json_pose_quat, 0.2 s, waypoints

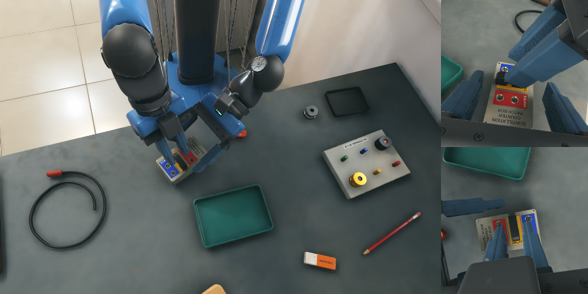R 536 -159 898, 37 20 -91, 47 -88 0, 24. L 528 -137 876, 41 -76 -50, -88 -47 0, 80. Camera 765 -164 1445, -38 16 -91, 20 98 9
{"right": {"position": [0.536, -0.159, 0.898], "rotation": [0.051, -0.947, -0.237, -0.210], "gripper": 0.024}, "left": {"position": [0.528, -0.137, 0.876], "rotation": [0.256, 0.742, -0.445, 0.431], "gripper": 0.080}}

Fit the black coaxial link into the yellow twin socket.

{"right": {"position": [0.538, -0.179, 0.945]}, "left": {"position": [0.509, -0.102, 0.921], "rotation": [0.255, 0.744, -0.446, 0.428]}}
